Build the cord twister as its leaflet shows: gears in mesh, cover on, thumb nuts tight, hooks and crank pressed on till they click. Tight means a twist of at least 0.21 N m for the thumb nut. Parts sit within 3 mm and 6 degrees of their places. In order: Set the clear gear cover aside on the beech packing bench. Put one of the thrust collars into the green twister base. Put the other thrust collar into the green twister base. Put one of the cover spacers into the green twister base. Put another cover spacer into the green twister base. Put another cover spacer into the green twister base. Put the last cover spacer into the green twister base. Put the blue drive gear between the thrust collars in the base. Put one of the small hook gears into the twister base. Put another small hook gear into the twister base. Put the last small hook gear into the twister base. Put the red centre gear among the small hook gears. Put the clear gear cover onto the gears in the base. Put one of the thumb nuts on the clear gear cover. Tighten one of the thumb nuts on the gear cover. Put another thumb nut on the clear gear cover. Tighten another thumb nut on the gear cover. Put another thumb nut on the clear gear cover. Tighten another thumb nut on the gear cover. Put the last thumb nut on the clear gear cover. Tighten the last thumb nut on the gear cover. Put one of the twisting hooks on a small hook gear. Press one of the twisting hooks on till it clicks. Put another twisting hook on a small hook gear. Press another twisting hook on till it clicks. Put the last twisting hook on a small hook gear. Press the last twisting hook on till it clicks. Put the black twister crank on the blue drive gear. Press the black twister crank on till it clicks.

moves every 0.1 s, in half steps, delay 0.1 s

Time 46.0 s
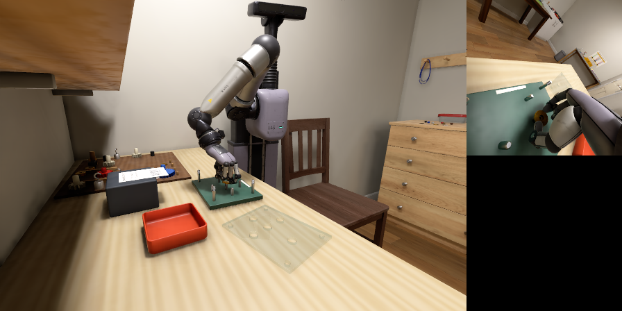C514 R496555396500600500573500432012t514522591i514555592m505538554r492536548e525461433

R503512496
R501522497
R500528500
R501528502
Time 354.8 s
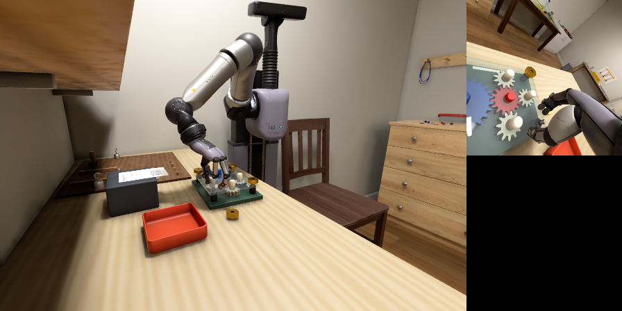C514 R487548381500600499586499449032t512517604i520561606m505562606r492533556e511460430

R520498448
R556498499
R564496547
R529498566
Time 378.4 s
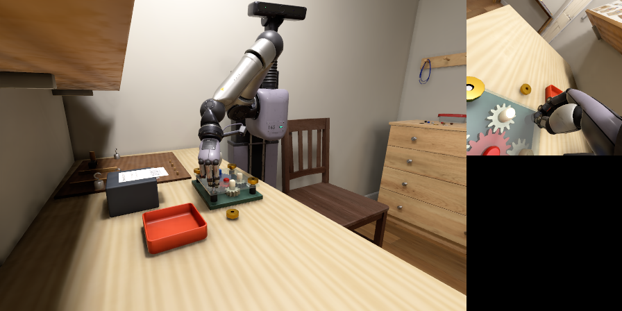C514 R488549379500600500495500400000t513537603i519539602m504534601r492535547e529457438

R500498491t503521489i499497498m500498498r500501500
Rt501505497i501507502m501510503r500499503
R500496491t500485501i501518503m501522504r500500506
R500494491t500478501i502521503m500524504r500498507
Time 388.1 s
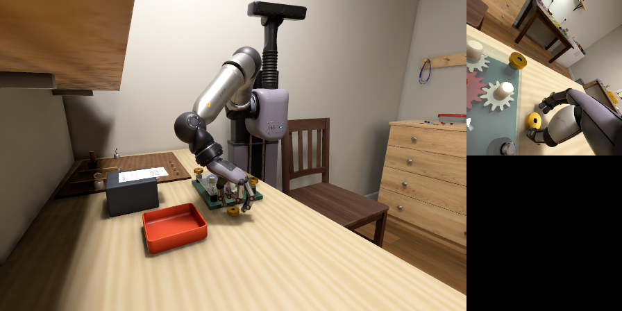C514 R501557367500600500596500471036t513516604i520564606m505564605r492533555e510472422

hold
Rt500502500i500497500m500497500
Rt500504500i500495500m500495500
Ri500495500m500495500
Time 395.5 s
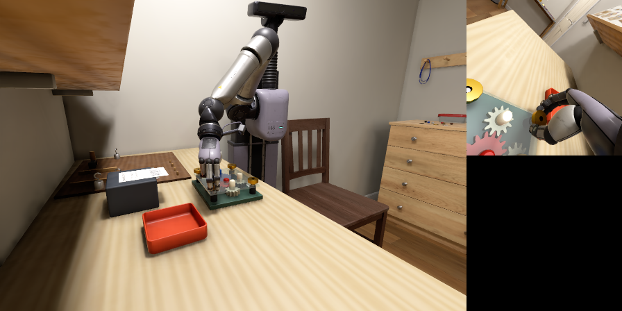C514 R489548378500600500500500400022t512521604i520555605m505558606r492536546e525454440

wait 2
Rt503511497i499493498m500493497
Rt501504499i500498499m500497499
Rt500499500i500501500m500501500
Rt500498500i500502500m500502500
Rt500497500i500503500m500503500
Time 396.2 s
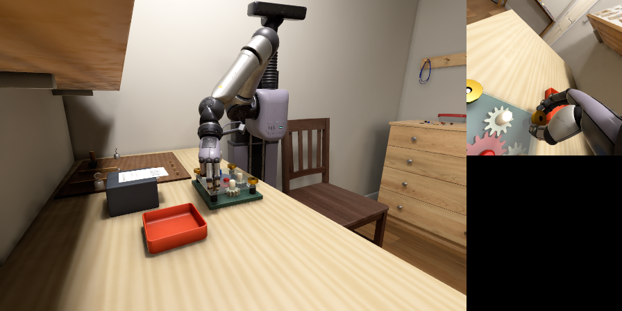C514 R489547378500600500499500400025t512521604i521557605m506559606r492536546e525454440

Rt500496500i500504500m500503500
Rt500496500i499505500m500503499r500499504
Rm500501499
Rr500499504
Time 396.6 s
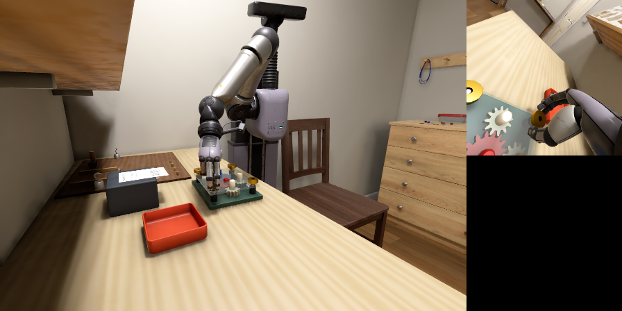C514 R489547378500600500499500400033t512517604i520561605m506563606r492536547e525454440

Rr500499505
R501498502500494500500
R501498502500462500500r500499503
R501498502500426500500r500500502
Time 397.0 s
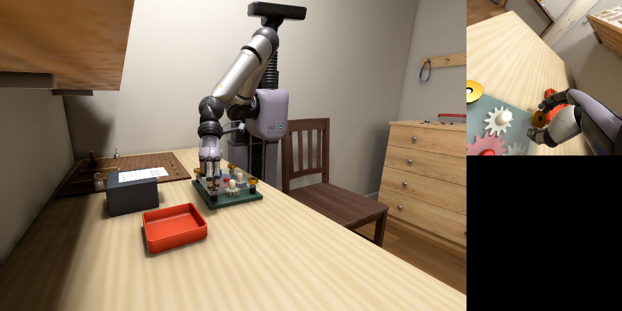C514 R489547378500600500500500400035t512516604i520563605m506563605r492534554e525454440

R500500500500398500500
R500500500500386500500
R499500503500382500500
R500498500500386500500
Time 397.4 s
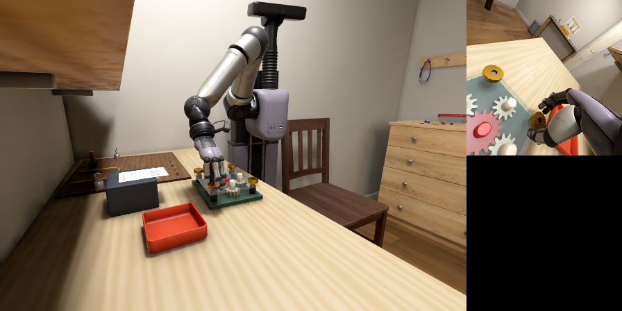C514 R489547378500600500547500412035t512516604i520563605m506563605r492534555e515455436

R496502480500418500500t501508499i500496499m500496499r500500499
R497508465t501501500i500498500m500498500r500499500
R520508496t501511498i500495499m500495499r500500499
R541504537t501522494i499491498m499492497r500500497
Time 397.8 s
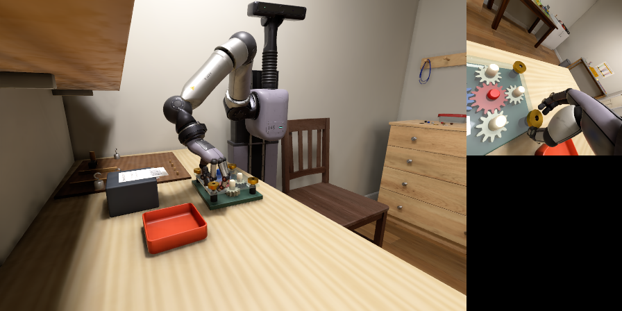C514 R488547375500600500584500446032t513516604i520561605m506561605r492534555e507460430

R523498563t501501500i500501500m500501500r500500501
R492498557499500498500t507501501
R458498507t507500501m500505502r500500502
R439500458t502499501
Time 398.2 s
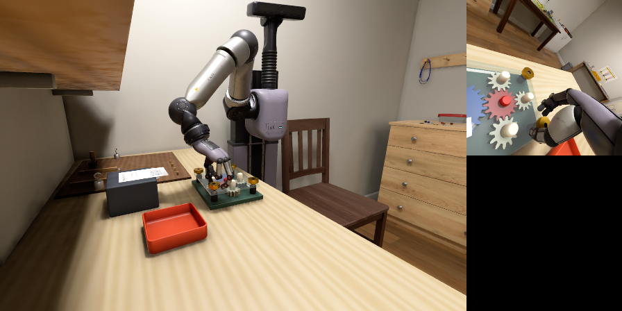C514 R491548381500600500585500448028t512518604i520559605m505559604r492534555e509457432

R467500436t500499500
R508502448t499500500
R548500497e527490508
R566496546
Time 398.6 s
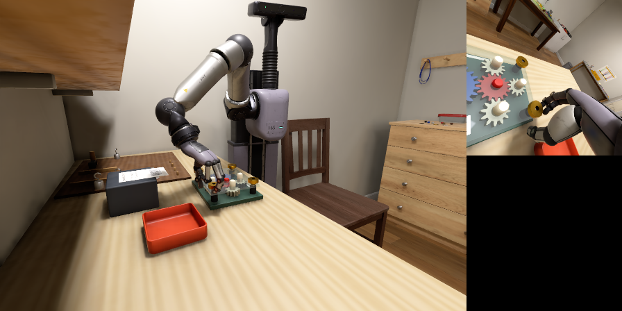C514 R485548374500600500585500448033t513517605i520563605m505562605r492534556e504462428

R532496567
R489498559
R449498507
R438500457
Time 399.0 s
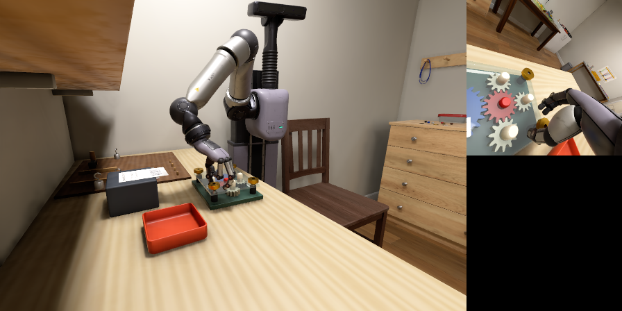C514 R491548382500600499585500448033t512516605i520561605m505562605r492534556e508457432

R469500435
R510500447m499493499
R548500497
R563496545
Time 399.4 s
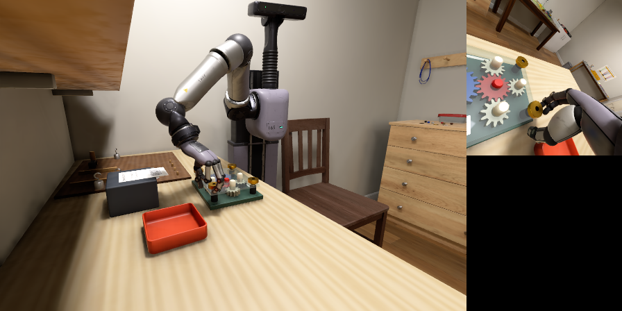C514 R485548374500600500585500448033t512517605i520563605m505562605r492534556e504462428

R532496567
R489498559m500501500
R449498507
R438500457
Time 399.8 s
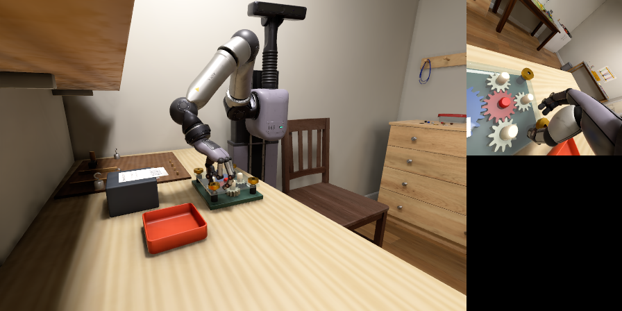C514 R491548382500600499585500447033t512516605i520561605m505561605r492534556e509457432

R469500435m500498500e469534472
R510500447m499492499
R548500497m500497499
R563498545
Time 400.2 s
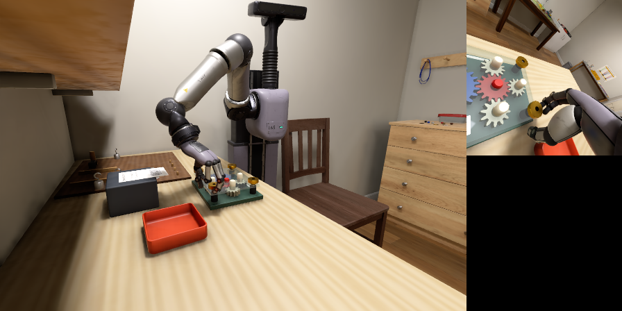C514 R485548374500600500585500448033t512517605i520563605m505562606r492534556e504462428

R534496566
R489498559
R449498507
R436500457
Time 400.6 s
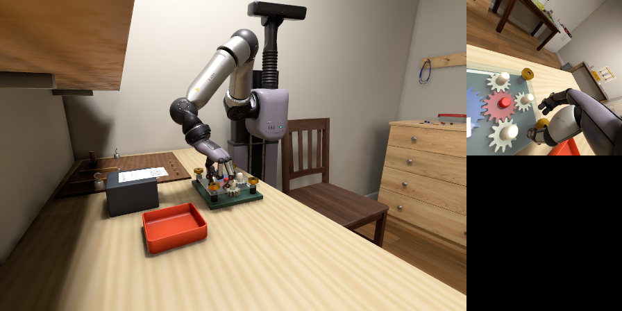C514 R491548382500600499585500448033t512516605i520561605m505561605r492534556e508457432

R469500435m500498500
R509500445m499493499
R548500497
R563496545
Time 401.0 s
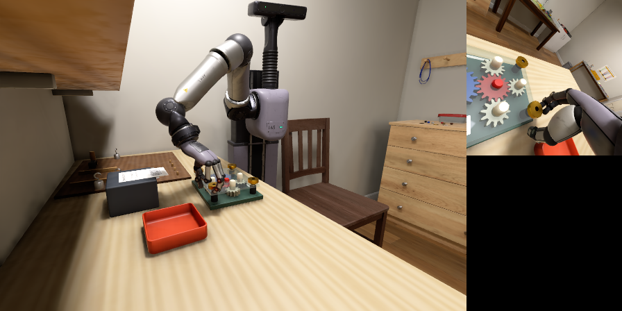C514 R485548374500600500585500448033t512517605i520563605m506562605r492534556e504462428

R533496569
R490498558e490476519
R451498506e462504493
R438500457e452532474
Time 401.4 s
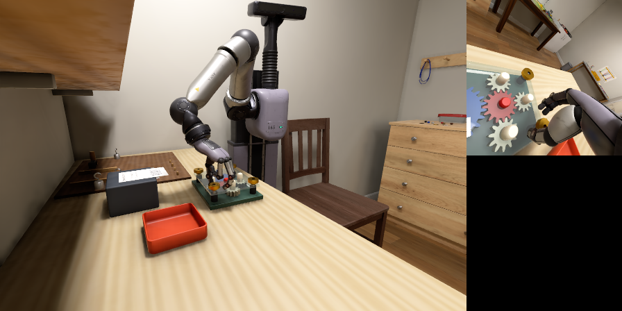C514 R491548382500600499585500447033t512516605i520561605m505561605r492534556e508457432

R467500436m500499500e472538470
R508500448m499493499
R546500497
R565498544m500499500
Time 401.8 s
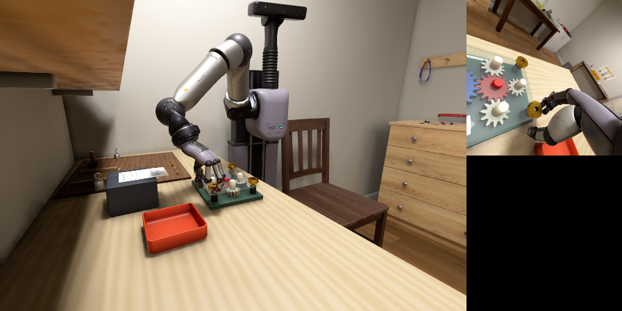C514 R485548374500600500585500448033t512517605i520563605m506562605r492534556e504461428

R534496566
R489496556m500501500
R449498507t503504500
R436500457t501501500
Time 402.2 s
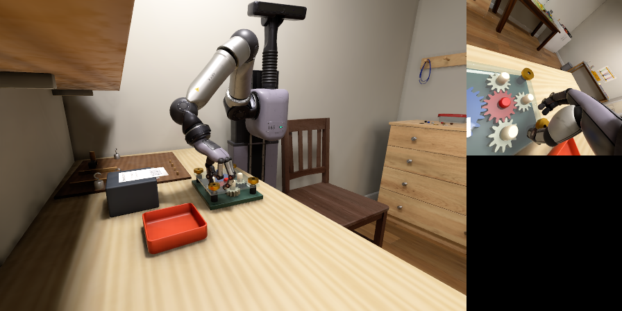C514 R491548381500600499585500447033t512516605i520561605m505561605r492534556e508457432

R470500437
R510500447m499493499
R548500497
R567498543m500499500e540466528
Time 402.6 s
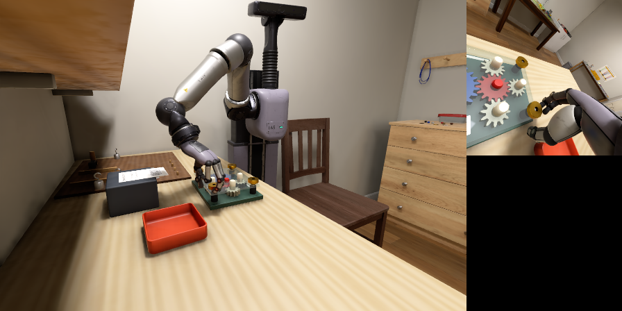C514 R485548374500600500585500448033t513517605i520563605m505562605r492534556e504462428

R556496554
hold
Rt503507499
Rt501503500
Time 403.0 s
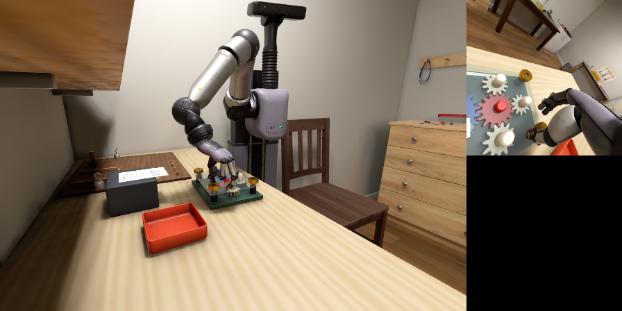C514 R494548380500600499585500447034t512515605i520561605m505561605r492534556e510457432

Rt500501500
hold
R490498510
R467498523t500499500
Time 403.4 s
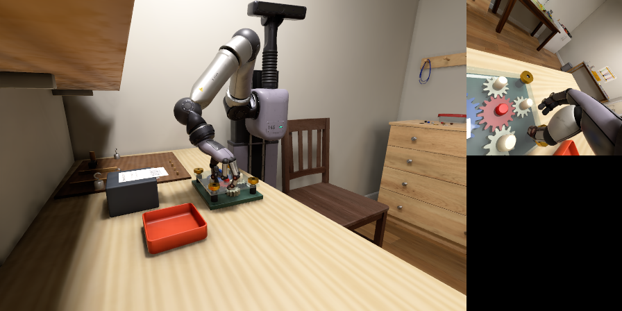C514 R494548380500600500585500447031t513518605i520561605m505561605r492534556e510457432

R444498510
R430498472
R451500443
R490500435
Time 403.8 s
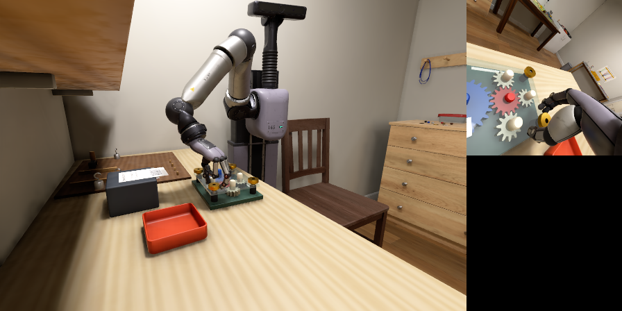C514 R488548381501600500585499448034t513517605i520561605m506567606r492534556e506458431

R528502469m499494499
R563500523i499495500m500499500
R553496560i500499500
R510496569
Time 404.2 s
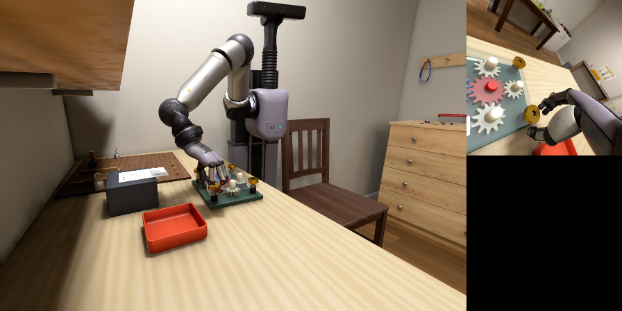C514 R489548375500600500585500448032t512516605i520561605m505561605r492534556e506461429

R468496533t504506500
R437500480t501503500e452520483
R451500443t500501500
R488500436m499495499
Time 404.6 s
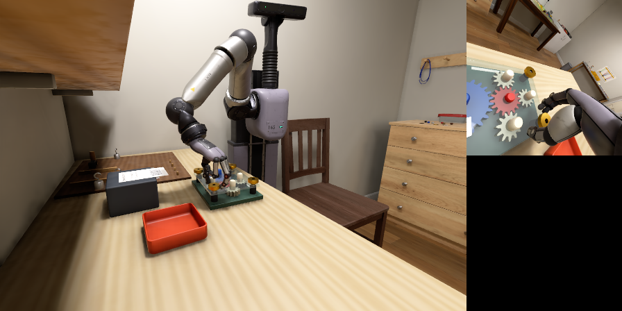C514 R488548381501600499585499448034t513517605i520561605m507566606r492534556e506458431

R528500469m499494498
R563500523i499495500m499498499
R553496560i500499500
R510496568m500501500
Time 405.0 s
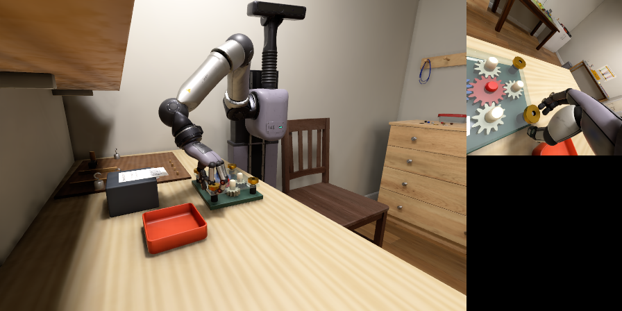C514 R489548375500600500585500448032t512516605i520561605m505561605r492534556e506460429

R468496533t504506500
R437500480
R451500443t500501500
R490500435m499495500
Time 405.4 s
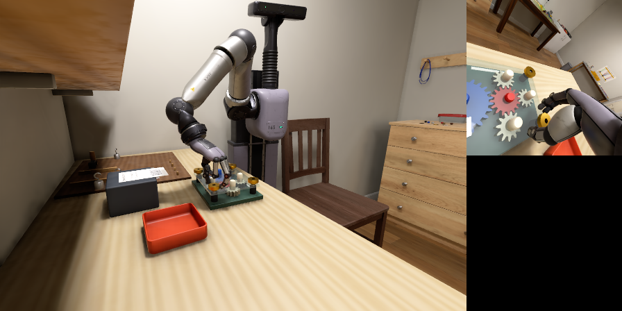C514 R488548381501600499585499448034t513517605i520561605m506567606r492534556e506458431

R529500470m499494500
R563500523i498495500m500498500e537476521
R551496561i499499500
R510496568
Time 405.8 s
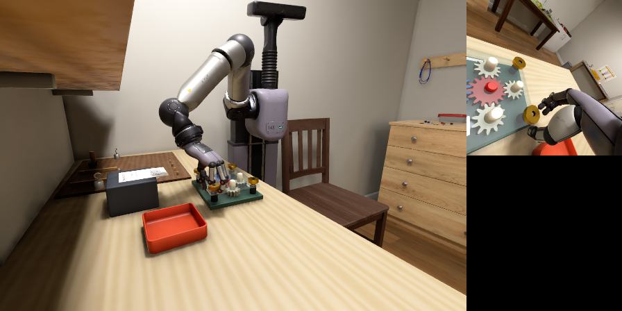C514 R489548375500600500585500448032t512516605i520562605m505561605r492534556e506461429

R469496535t505506500m500501500
R438500479t502502500
R451500443
R490502435m499495499
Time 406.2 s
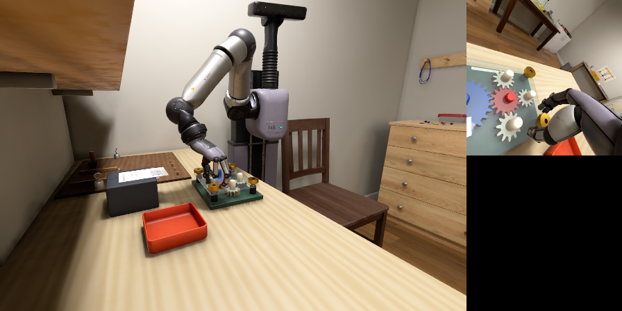C514 R488548381501600499585499448034t513517605i519561605m506567606r492534556e505458432

R529500470m499494499
R563498523i500495500m500498500
R553496560i500499500
R510496568
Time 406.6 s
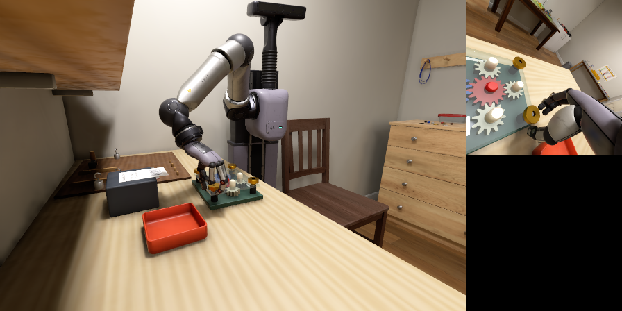C514 R489548375500600500585500448033t512516605i520561605m505561605r492534556e506461429

R468498533
R437500480
R451500443
R488500436e482530476
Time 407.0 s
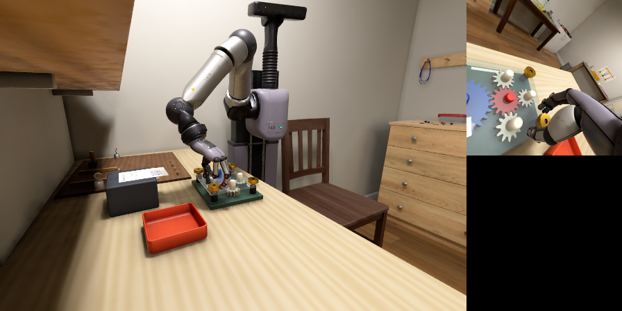C514 R488548381501600499585499448034t513517605i520561605m506566606r492534556e506458431

R529500470m499494498
R563498523i499495499m500499499
R553496560i500499500
R510496568
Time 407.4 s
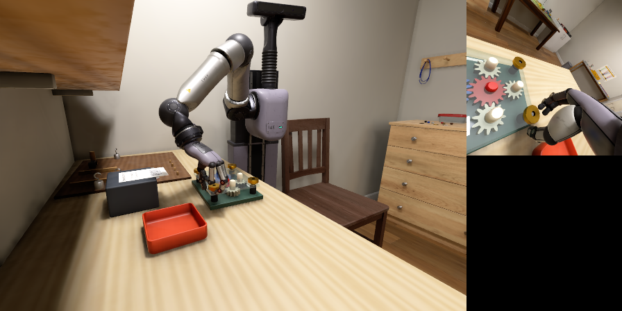C514 R489548375500600500585500448032t512516605i520561605m505561605r492534556e506460429

R468498533t504506499
R437500480
R451500443
R488500436t500499500
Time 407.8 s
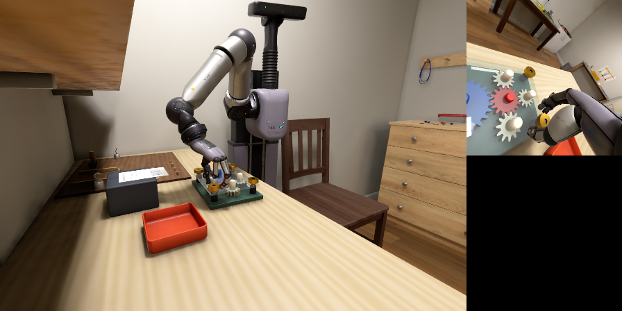C514 R488548381501600499585499448034t513518604i520562605m506566606r492534556e505458431

R529500470m499494499
R563500523i499495499m500499500
R553496560i500499499
R510496568e504466528
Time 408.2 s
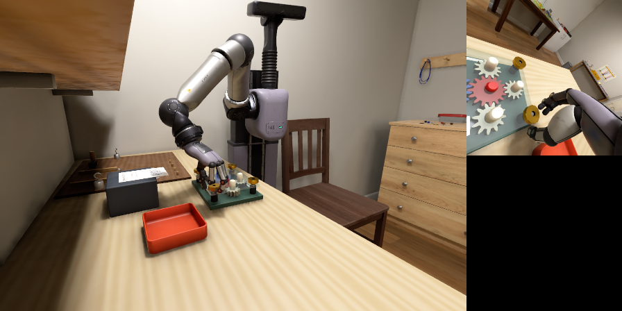C514 R489548375500600500585500448033t512516604i520561605m505561605r492534556e506461429

R468498533t504506500i500501500
R437500480t501503500
R451500443t500501500
R490500435
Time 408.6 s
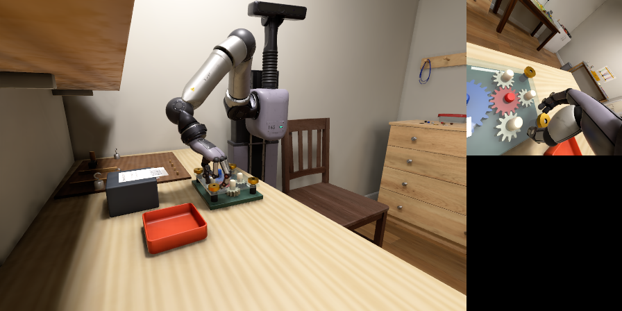C514 R488548381501600500585499448035t513517604i520562605m507567606r492534556e505458431

R527500467i498495500m499493499
R561500524i499495500m499498500
R553496560i500499500
R510496568m500501500
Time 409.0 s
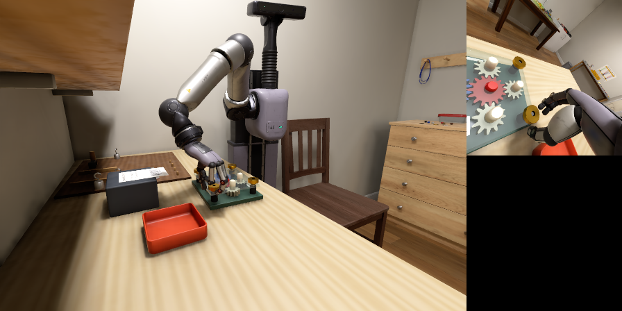C514 R489548375500600500585500448033t512516604i520562605m505561605r492534556e506460429

R468496533t503506500
R437498480
R439500451t500501500
R454500457m499494499
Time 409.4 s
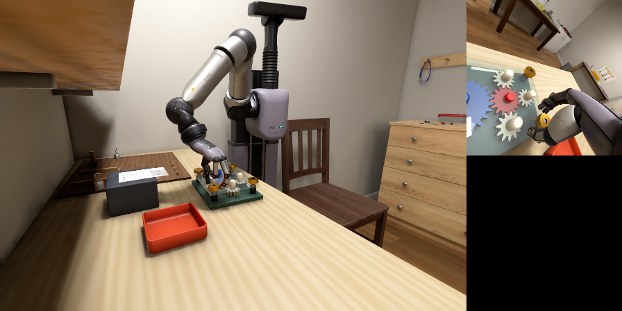C514 R488548381501600499585499448034t513517604i520562605m506567606r492534556e506458431

Rm499492499
Ri498489499m500498500
Ri498489499
R500498504i499488499
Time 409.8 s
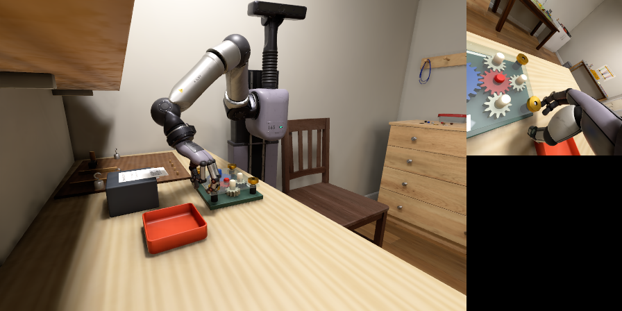C514 R482548375501600500585499448034t513518604i520568606m505561605r492534556e502462428

R503498505i499487499
R521500514i499487498e509488509
R540500524e521482514
R540502524i500488498e521484514
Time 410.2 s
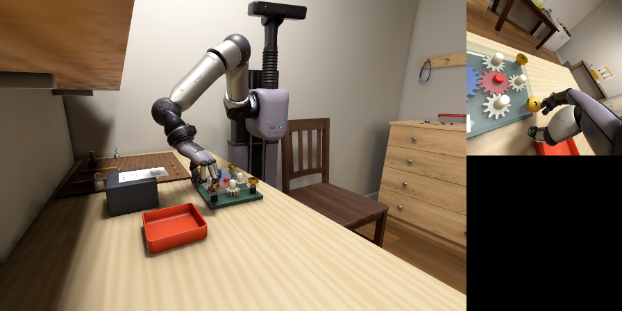C514 R483548375500600500585499447033t513517604i519565606m505561605r492534556e502461429

R528502519
Ri501490498
hold
Ri500494499
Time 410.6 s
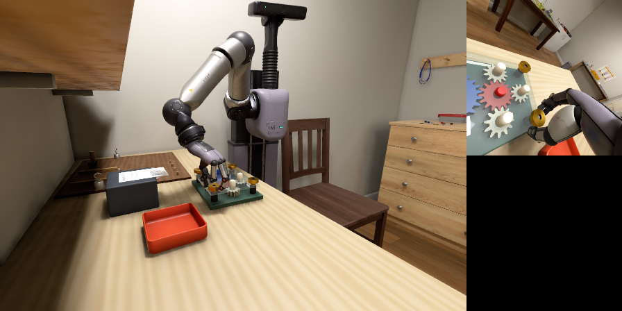C514 R488548378500600499585500447030t513517604i519558605m505561605r492534556e505459430

Ri500495499
Ri500496499
Ri500497499
Rt500503500i500498500m500498500
Rt501509499i499496500m500496499r500500498
R501500502t501516496i499493499m500493498
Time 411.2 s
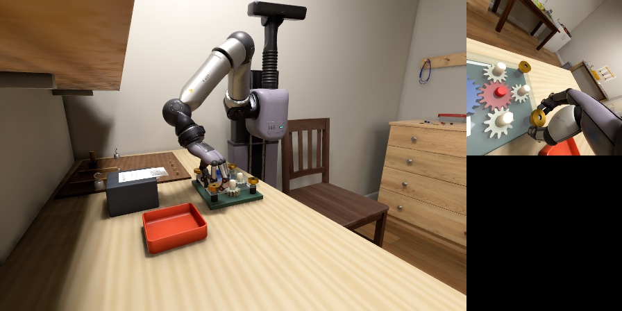C514 R488549377500600500585500448028t513519604i520558605m505560605r492534556e505459430

Rt502523492i498488497m500489496r500500497
R501500502500516500500t501517495i499490497m500492497
R503498501500544500500t501517495i498488497m499491497r500500498
R501498502500570500500r500500498
